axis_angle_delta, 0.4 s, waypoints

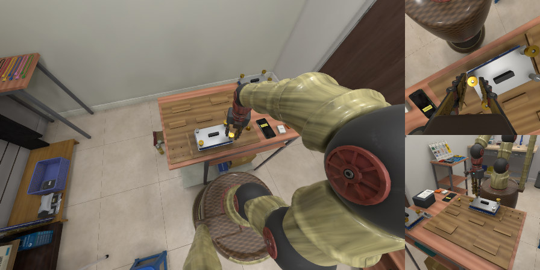R 353 -47 101, 0 0 -100, 39 92 0, 33. Camera 37 177 753, 46 -10 -88, -21 -98 0

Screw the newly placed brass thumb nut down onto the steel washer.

position: 0.0 0.1 0.0; rotation: -0.03 -0.12 0.99 3.1; gripper: 1.7
